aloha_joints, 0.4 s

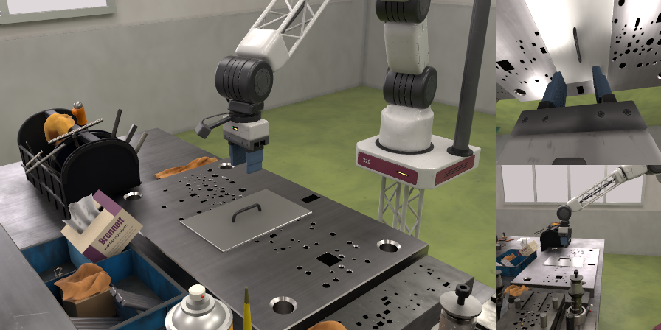R joints -14 25 20 77 0 58 14, 961 229 195, 0 0 -100, 0 -100 0, 45. Camera 1603 1054 632, -57 -72 -39, -78 62 -2
[-0.239, 0.430, 0.356, 1.348, -0.003, 1.007, 0.239, 0.48]

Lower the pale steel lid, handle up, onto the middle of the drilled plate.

[-0.239, 0.425, 0.350, 1.344, -0.003, 1.023, 0.239, 0.48]
